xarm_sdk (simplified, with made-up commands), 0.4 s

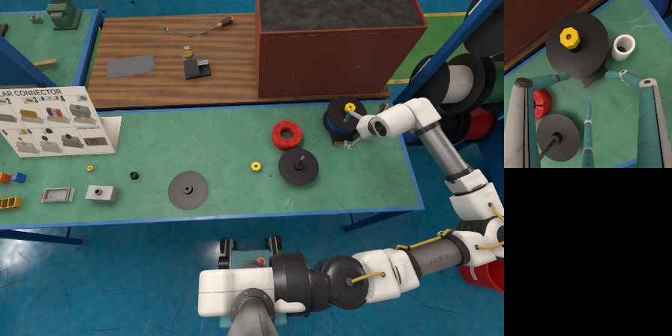R 555 -425 140, 42 -4 -91, -80 -49 -35, 79, tips 0 -46 199, 40 23 200, -40 23 199. Base. Camera 93 -13 984, 36 -1 -93, -5 -100 -1
arm.set_servo_cartesian([555.3, -425.0, 139.5, -158.9, -13.9, -64.0])
arm.set_gripper_position(386)
arm.move_thumb(0.0, -46.0, 199.4)
arm.move_index(40.0, 22.9, 199.6)
arm.move_middle(-40.0, 23.3, 199.4)
base.move(0.0, 0.0, 0.0)

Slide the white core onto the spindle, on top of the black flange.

arm.set_servo_cartesian([602.0, -528.8, 121.7, -150.7, -1.2, -76.0])
arm.set_gripper_position(388)
arm.move_thumb(0.0, -45.7, 199.8)
arm.move_index(40.3, 23.8, 199.3)
arm.move_middle(-40.2, 23.4, 199.4)
base.move(0.0, 0.1, 0.0)
